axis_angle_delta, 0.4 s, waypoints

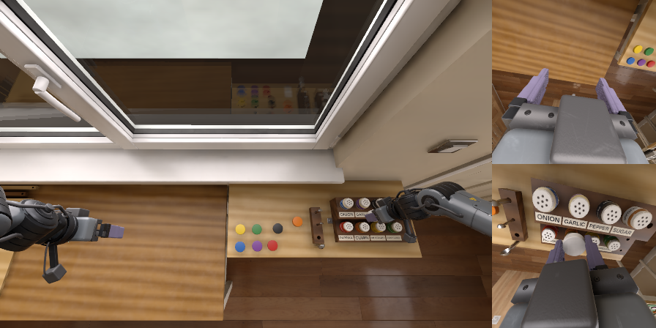R 332 -484 159, 0 0 -100, 36 -93 0, 42. L 254 388 386, 0 0 -100, 0 -100 0, 94. Base. Head 0 69. Camera 216 0 987, 36 0 -93, 0 -100 0

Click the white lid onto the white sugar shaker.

right position: 4.4 -9.9 0.0; rotation: 0.01 0.01 -1.00 18.1; gripper: 2.9
left position: 0.0 0.0 0.0
base: 0.0 0.0 0.0
